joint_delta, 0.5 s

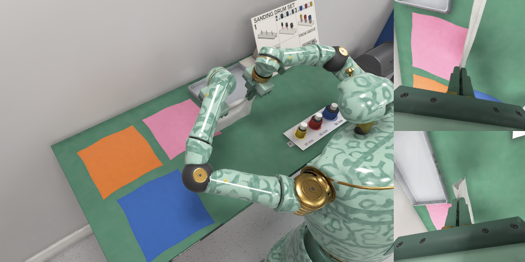R joints 133 -4 -83 73 -126 122 -54, 556 79 172, 25 0 -97, -97 0 -25, 3. L joints 124 54 -72 106 145 -135 13, 560 274 172, 25 0 -97, -97 0 -25, 3. Torso joints 130. Base. Camera -15 736 958, 53 -38 -76, -58 -82 0

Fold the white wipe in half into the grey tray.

R500501500501500500500502 L500500500500500500500502 B508490500
